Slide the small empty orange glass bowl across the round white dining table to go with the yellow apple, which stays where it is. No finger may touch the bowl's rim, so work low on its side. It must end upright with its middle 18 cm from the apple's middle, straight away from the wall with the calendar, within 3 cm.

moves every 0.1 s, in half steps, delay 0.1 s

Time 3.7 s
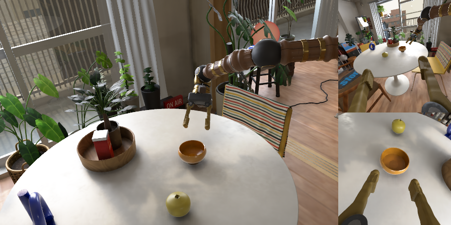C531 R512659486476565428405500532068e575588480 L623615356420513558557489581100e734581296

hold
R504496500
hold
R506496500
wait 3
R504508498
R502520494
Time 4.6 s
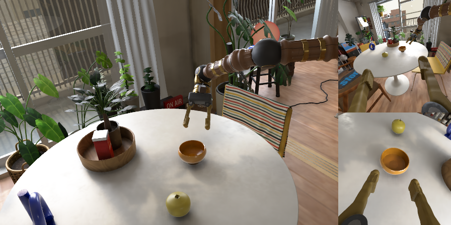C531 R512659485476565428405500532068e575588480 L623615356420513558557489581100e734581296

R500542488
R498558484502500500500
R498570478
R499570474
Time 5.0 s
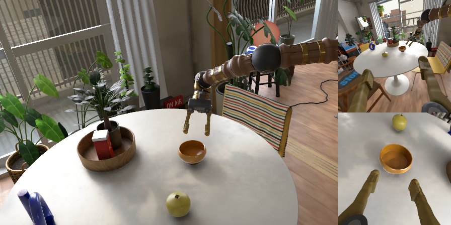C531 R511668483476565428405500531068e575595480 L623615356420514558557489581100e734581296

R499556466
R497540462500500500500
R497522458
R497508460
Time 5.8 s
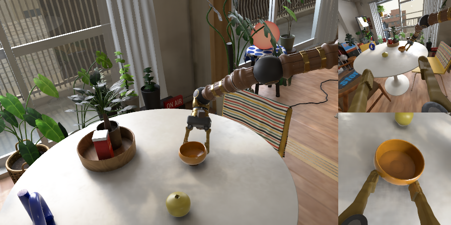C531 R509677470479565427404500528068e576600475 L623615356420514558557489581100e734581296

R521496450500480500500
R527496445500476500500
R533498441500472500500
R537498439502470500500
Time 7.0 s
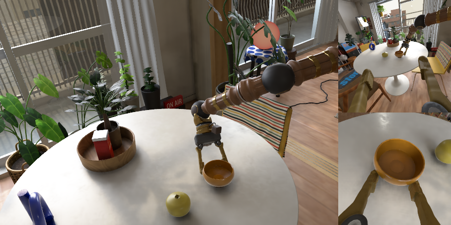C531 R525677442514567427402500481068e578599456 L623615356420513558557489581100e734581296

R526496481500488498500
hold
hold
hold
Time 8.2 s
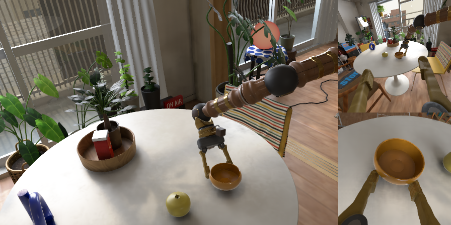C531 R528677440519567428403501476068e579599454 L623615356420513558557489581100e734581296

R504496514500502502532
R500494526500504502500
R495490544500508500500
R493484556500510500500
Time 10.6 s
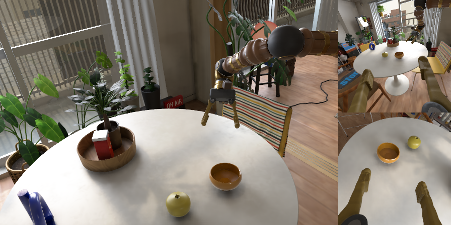C531 R532648468479567429404500528100e580571455 L623615356420513558557489581100e734581296

done
